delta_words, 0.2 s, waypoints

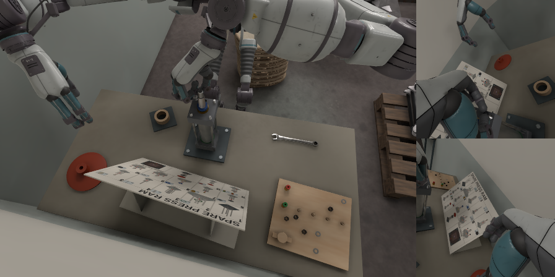R -390 485 349, 0 100 0, 47 0 -89, 87, tips 21 4 153, 34 111 155, 10 111 155. L -71 537 399, 7 98 -17, 85 3 53, 0, tips 24 -43 133, 27 -71 136, 9 -55 85. Base. Camera 789, -5 90 44, 100 6 0

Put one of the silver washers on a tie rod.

R right 0 close 1t500500500i500500500m500501500 L right 1 down 4 near 1 tipaway 1 tipleft 1 open 1t500498499i500503499m500500500 B500500500
